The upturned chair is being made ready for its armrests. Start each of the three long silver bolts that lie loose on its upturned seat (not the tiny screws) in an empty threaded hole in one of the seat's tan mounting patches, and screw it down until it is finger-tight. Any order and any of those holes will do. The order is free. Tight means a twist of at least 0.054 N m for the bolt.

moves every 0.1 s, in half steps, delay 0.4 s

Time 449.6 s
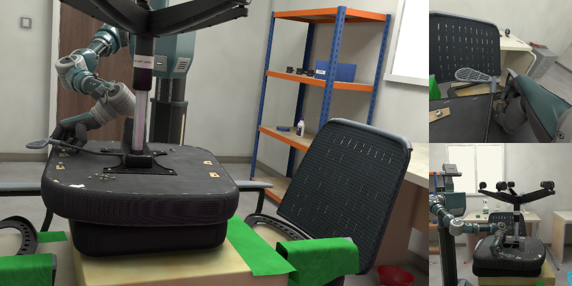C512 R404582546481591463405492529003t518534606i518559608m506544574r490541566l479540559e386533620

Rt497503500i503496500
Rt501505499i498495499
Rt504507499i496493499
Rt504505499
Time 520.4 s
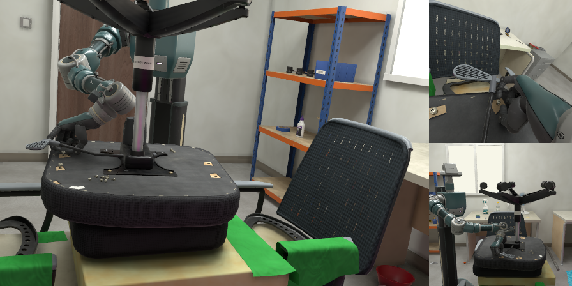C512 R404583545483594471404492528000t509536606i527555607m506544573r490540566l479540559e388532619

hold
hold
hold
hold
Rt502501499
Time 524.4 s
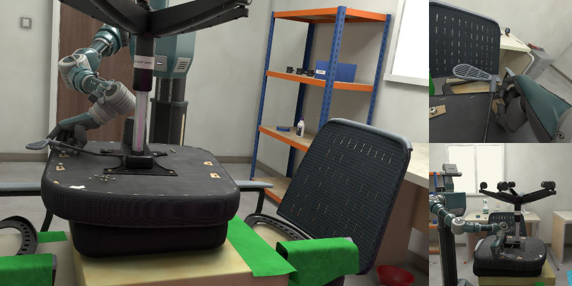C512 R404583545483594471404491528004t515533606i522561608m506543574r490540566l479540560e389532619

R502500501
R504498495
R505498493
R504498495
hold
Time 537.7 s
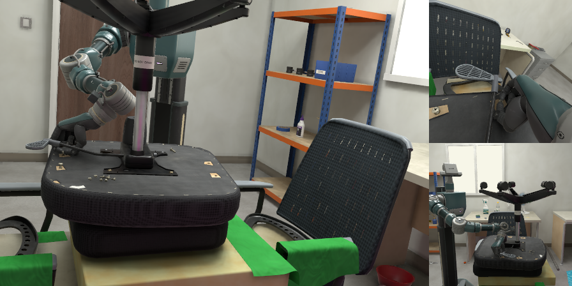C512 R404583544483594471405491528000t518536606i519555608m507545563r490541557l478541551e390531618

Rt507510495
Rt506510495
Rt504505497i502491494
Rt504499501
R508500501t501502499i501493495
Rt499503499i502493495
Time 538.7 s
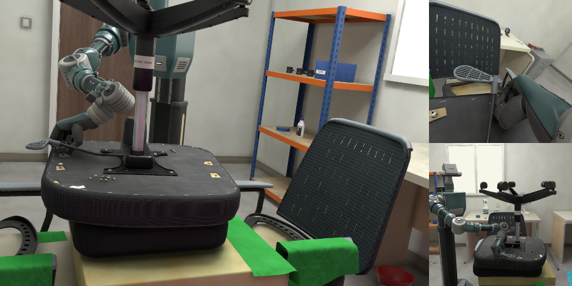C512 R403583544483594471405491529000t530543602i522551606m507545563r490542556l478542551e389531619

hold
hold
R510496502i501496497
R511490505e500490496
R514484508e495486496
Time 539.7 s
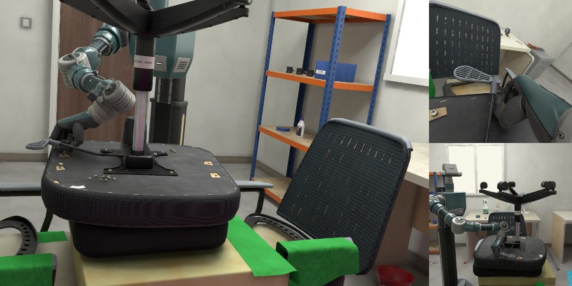C512 R404582545483594471405491529000t528545601i519553607m507545563r490542556l478542551e388529618

hold
hold
R502496505t490488506i498510503m499499512r500498510l501498508
R504494506t490486505i498514502
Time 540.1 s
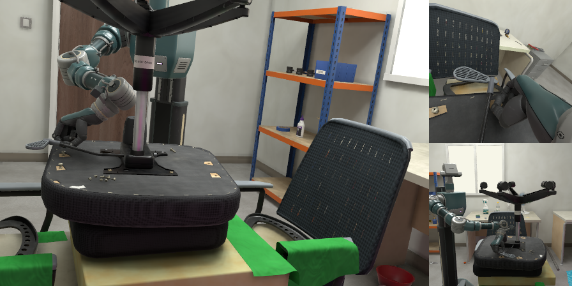C512 R405580546483594471404491528000t529545600i520550605m507545563r490542556l478542551e388529618

R502494505t491487505
Rt496493502m500500502
Rt498497501l500500501
hold
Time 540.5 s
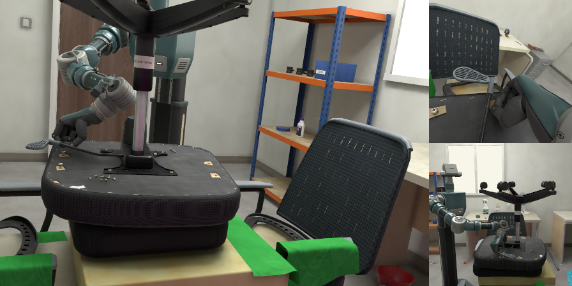C512 R405579546483594471404491528003t520534605i518561607m506543573r490540565l479539558e387529618

hold
R511484520500498500500e484490502
R522468540501492498500e468464493
R537464561501482498500e454442491
R550470578503474497500e459434489
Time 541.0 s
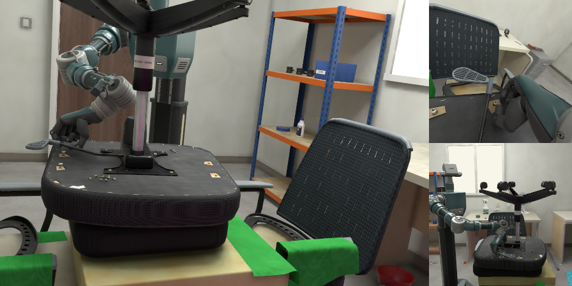C512 R405579546483594471405491528009t518530606i518564607m506543574r490540566l479539560e387529618

R560478588508470497500e471444492
R566482586508468497500e485458494
R575490573507466499500e506474492
R588496559505464498500e524486489
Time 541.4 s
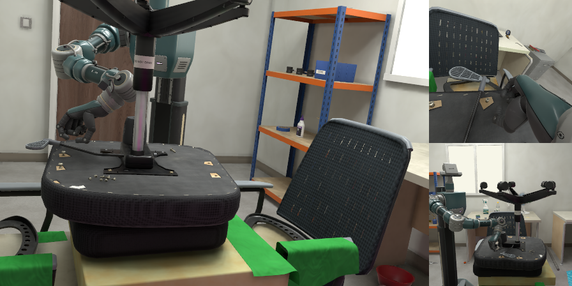C512 R410574555486594470402492520009t518530606i518564607m506543574r490540566l479539560e379519617

R598502546506464496500e542504487
R602506537508466497500e552516490
R603508533507466499500e558524492
R603508533505466498500e559526494
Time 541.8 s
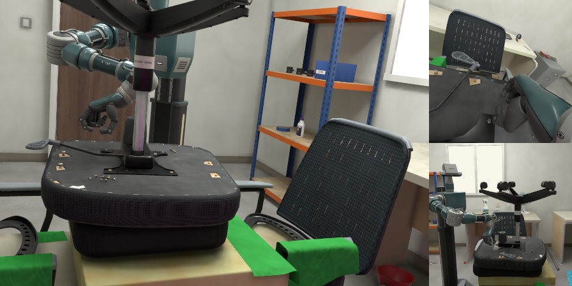C512 R424571571494596471400493497009t518530606i518564607m506543574r490540566l479539560e379513615

R601508534504466495500e559532499
R601508534504466495500e558536503
R600510531505466498500e560542508
R596512530505468498500e559548514
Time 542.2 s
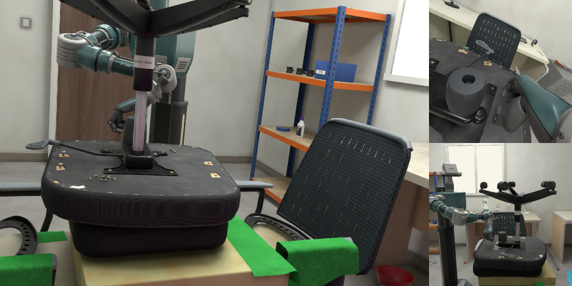C512 R448573579503597476405495469009t518530606i518564607m506543574r490540566l479539560e391517613

R572520524503476497500e544550519
R545526517501484498500e526546520
R518520508m500500501
hold
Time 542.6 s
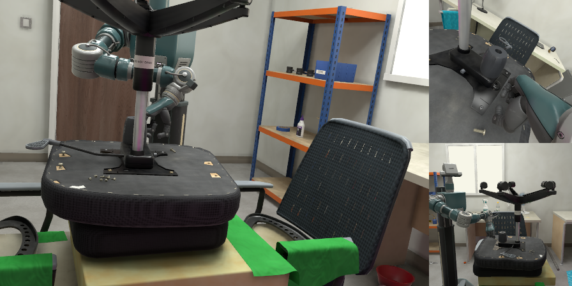C512 R466574585509598481413498450009t518530606i518564607m506543574r490540566l479539560e403526615

hold
R499500502
hold
hold
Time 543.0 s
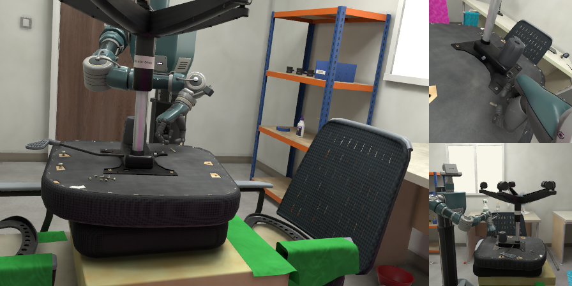C512 R475578587512598483419499442009t518530606i518564607m506543574r490540566l479539560e407531617

R500504504500498500500
R500508506500496500500e494516508
R500514506500494500500e493524512
R498518506500494500500e493526512
R498520504e495522511
R501518503e497522512
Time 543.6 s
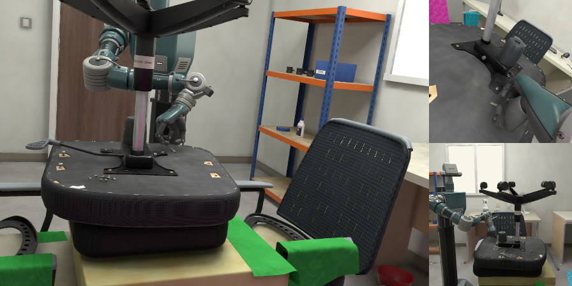C512 R475579587512598483419500441009t518530606i518564607m506543575r490540566l479539560e407533618

R501514503e499520513
R501510503e500518511
Re499512508
hold
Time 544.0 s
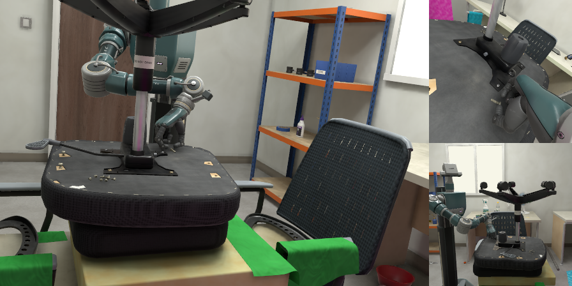C512 R474583588513598483421500439009t517530606i518564607m506543575r490540566l479539560e406537620

hold
Rt500499500
hold
hold
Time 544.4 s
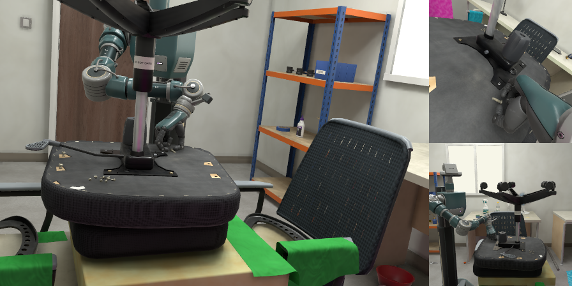C512 R474584588513598483421500439009t518530606i518564607m506543575r490540566l479539560e406540622

R498500504t500499501
R497498503e495510507
Re497512507
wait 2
R501500503
Rt499500500
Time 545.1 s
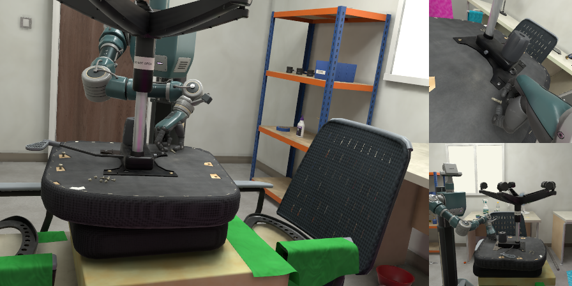C512 R474584588513598484421500439010t518529607i518564607m506543575r490540566l479539560e406542623

hold
Rt500503500i500498500
Rt500505500i500496501
Ri500496501
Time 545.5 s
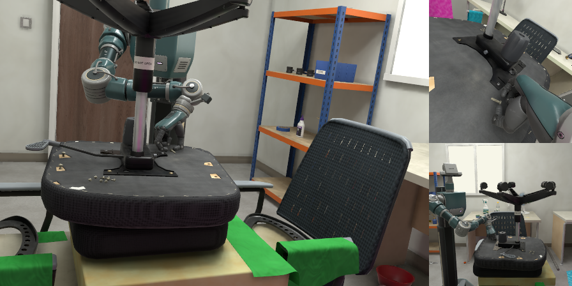C512 R474584588513598483421500439010t518529607i518564607m506543575r490540566l479539560e406542623

Ri501495500
Rt500502500i501494500
hold
Rt500502500i500495500
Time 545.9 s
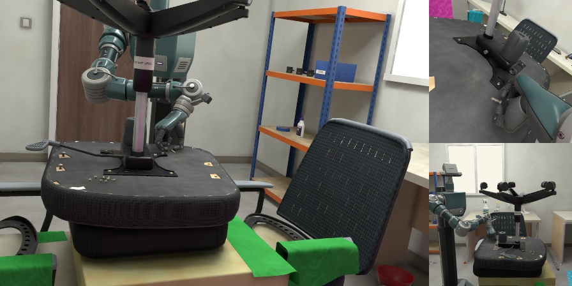C512 R474584588513598484421500439006t518532607i518562608m506543575r490540566l479539560e406542623

Rt500498499i500499499
Rt500501498i500497498m500500498r500500498l500500499
Rm500500497r500500497l500500497
Rt500503499m500500497
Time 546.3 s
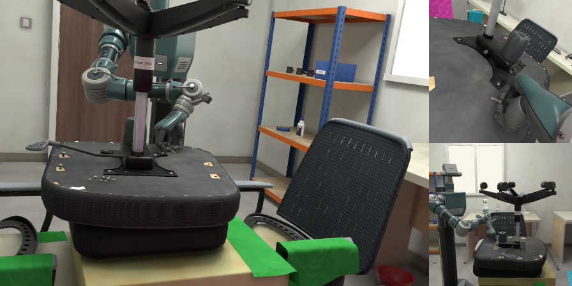C512 R474584588513598483421500439000t518534607i519557608m506543575r490540566l479539560e406542623

Ri500497499m500500497r500500497l501501497
Rm500500497r500500497l501501498
Rm500500497l501501498
R499502502m500500497r500501498l500500498
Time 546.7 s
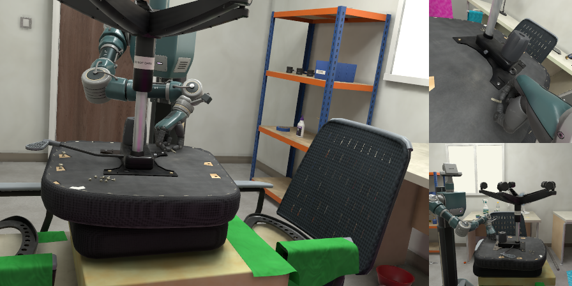C512 R474584588513598483421500439000t517535605i519555607m506543572r490540564l478539558e406542623

hold
hold
R502500501
hold
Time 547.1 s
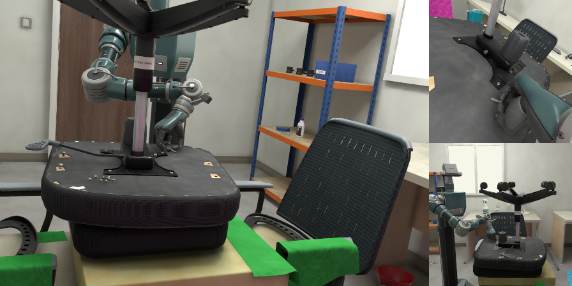C512 R474584588513598483421500439000t517535606i519555608m506543569r490540561l479540555e406542623

hold
hold
R501494503
R501488503
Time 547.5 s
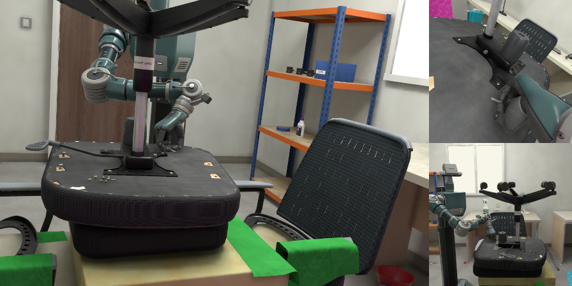C512 R474584588513598483421500439000t517535606i519555608m506543567r490541560l478540554e406542623

R500480500t501503500i501497499m500501499r500501499e497478486
R500476500e496464479
R500474500e497458477
R501472503e498460480
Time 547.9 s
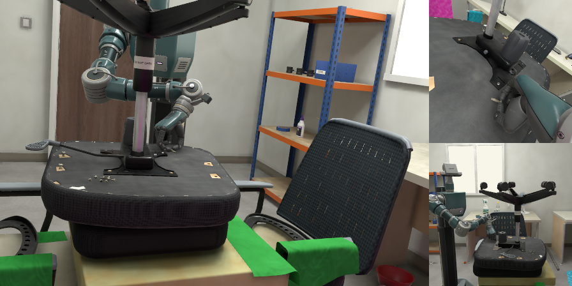C512 R474584588513598484421500439000t517535606i519555608m506543567r490541560l478540554e406541623

R501472503e498462480
R499476502t500503498i500496498e498468484
R499484502e498480490
hold
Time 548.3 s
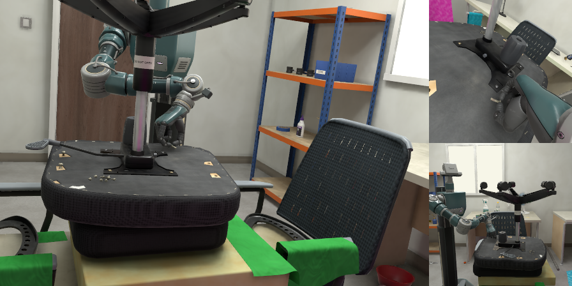C512 R474579588513598483421500439000t518535606i519555608m506544566r490542559l478540554e406534618

hold
hold
R505488498498492504500
R510478496496484509500
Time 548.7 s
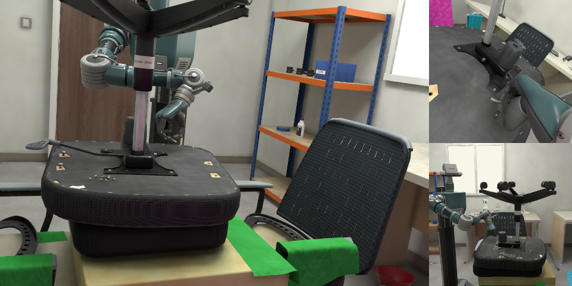C512 R474575588513598483421500439000t518535606i519555608m506544566r490542559l478540554e405529616

R515480491494476515500e512480492
R517492490492470518500e512490497
R518498488491466520500e513502501
R520500489491466520500e510504502
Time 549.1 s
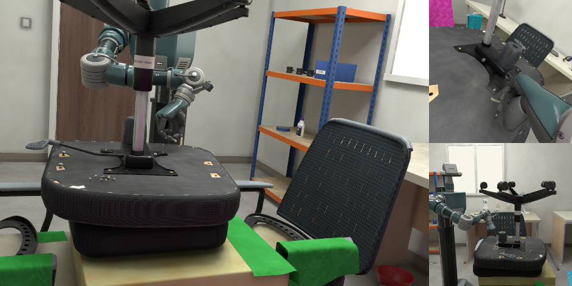C512 R474573588512598483423498436000t518535606i519555608m507544566r490542559l478540554e406527615

R518500488491468520500e510504502
R518498488491468520500e507506503
R520500489491468520500e501506503
R519500491491466520500e501506503
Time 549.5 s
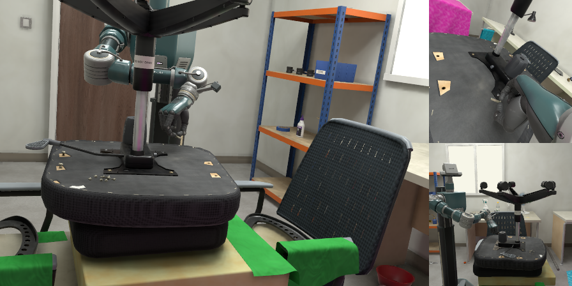C512 R478572585501598479442484420000t518535606i519555608m507544566r490542559l478540554e409526615

R519498491490466518500e499504502
R517498490490468518500e497506503
R517500490491468520500e497506503
R517500490491466520500e495508502
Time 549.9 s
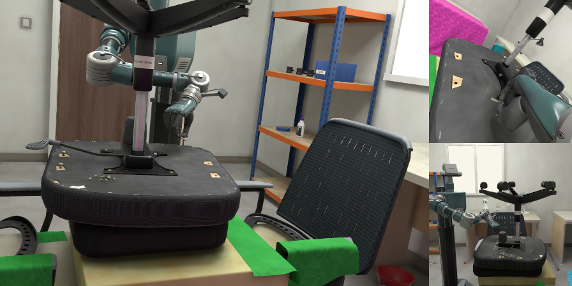C512 R482572582493596473465472410000t518535606i519555608m507544566r490542559l478540554e410527615

R519500491491466520500e493506501
R517500490492468518500e492508503
R517500490492468518500e490510504
R517500490492468518500e488510503
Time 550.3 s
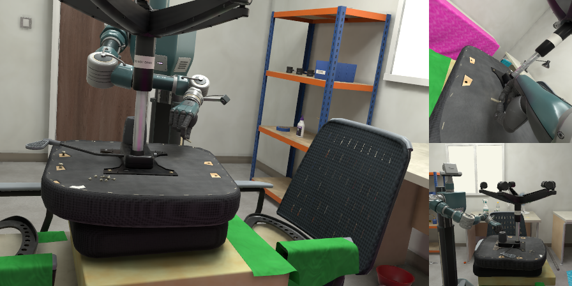C512 R485571579486593465491464407000t518535606i519555608m507544566r490542559l478540554e410529616

R517500490491466520500e488510503
R517500490491466520500e486508503
R517500492491468520500e485508505
R517500492492468518500e485508505
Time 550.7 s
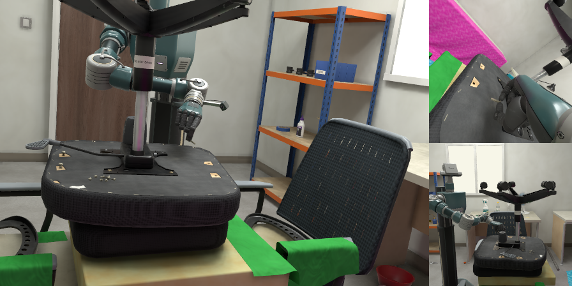C512 R488571576483589457518460410000t518535606i519555608m507544566r490542559l478540554e408530617

R515500489492466518500e483508504
R515500489492466518500e481508503
R515500489491468520500e485510505
R515500489490468519500e485508505
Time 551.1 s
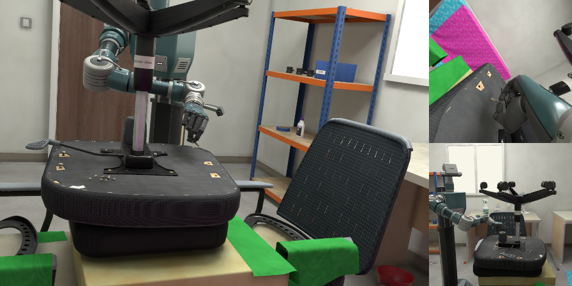C512 R492571573481583448544460420000t518535606i519555608m507544566r490542559l478540554e406532617

R515500489490466518500e483506504
R515500489492466518500e484504502
R515500489491468520500e488504503
R515500491491468520500e488502502
